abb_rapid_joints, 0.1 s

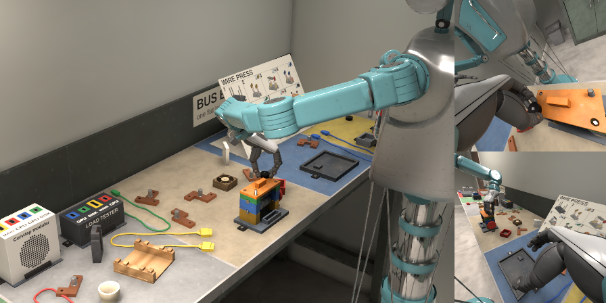R joints 1 32 2 126 72 -83 9, 333 -173 192, -29 50 -82, 87 50 0, 72, tips 15 3 124, 24 90 126, 7 90 125. L joints 72 50 -89 80 116 -84 -111, 396 275 124, 0 -1 -100, 71 71 -1, 22, tips 18 -28 124, 24 -65 125, 6 -64 124. Torso joints 431. Base. Camera -530 1637 1002, 55 -71 -44, -78 -62 1
T_ROB_R: MoveAbsJ [1.3,32.2,1.9,126.3,72.0,-82.9,9.1], vmax, fine, tool0;
T_ROB_R: g_MoveTo 72.4;
T_ROB_R: Set_thumb [14.6,2.8,124.3];
T_ROB_R: Set_index [24.0,90.4,125.7];
T_ROB_R: Set_middle [6.7,90.0,125.3];
T_ROB_L: MoveAbsJ [72.2,50.0,-89.3,79.8,115.8,-84.2,-111.1], vmax, fine, tool0;
T_ROB_L: g_MoveTo 21.7;
T_ROB_L: Set_thumb [18.2,-27.9,124.3];
T_ROB_L: Set_index [24.1,-64.9,125.5];
T_ROB_L: Set_middle [5.5,-64.3,124.2];
Set_torso [430.8];
Set_base [0.0,0.0,0.0];

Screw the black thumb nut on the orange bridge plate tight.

T_ROB_R: MoveAbsJ [1.1,32.2,1.9,126.4,72.0,-82.8,9.0], vmax, fine, tool0;
T_ROB_R: g_MoveTo 72.6;
T_ROB_R: Set_thumb [14.7,2.9,124.4];
T_ROB_R: Set_index [24.0,91.1,125.7];
T_ROB_R: Set_middle [6.7,89.9,125.3];
T_ROB_L: MoveAbsJ [74.1,45.8,-91.4,77.7,112.7,-91.0,-120.5], vmax, fine, tool0;
T_ROB_L: g_MoveTo 6.9;
T_ROB_L: Set_thumb [14.2,-46.8,118.2];
T_ROB_L: Set_index [22.9,-55.1,122.7];
T_ROB_L: Set_middle [5.5,-58.5,121.7];
